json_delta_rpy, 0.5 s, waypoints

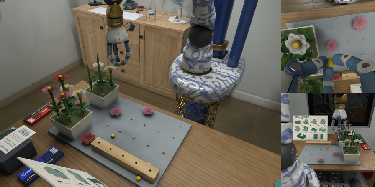R 392 -220 1033, 0 1 -100, 59 81 1, 9, tips 0 -9 147, 14 8 147, -11 6 147. Base. Camera 968 263 1426, -67 -44 -60, -54 84 -1

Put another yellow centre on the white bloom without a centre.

{"arm": {"position": {"x": -13.3, "y": -125.3, "z": 39.5}, "rotation": {"roll": -0.4, "pitch": 0.1, "yaw": -5.8}, "grip": 0.00, "thumb": {"thumb_x": 0.0, "thumb_y": 2.5, "thumb_z": -1.2}, "index": {"index_x": -3.9, "index_y": -1.4, "index_z": -1.2}, "middle": {"middle_x": 3.4, "middle_y": -1.9, "middle_z": -1.6}}}
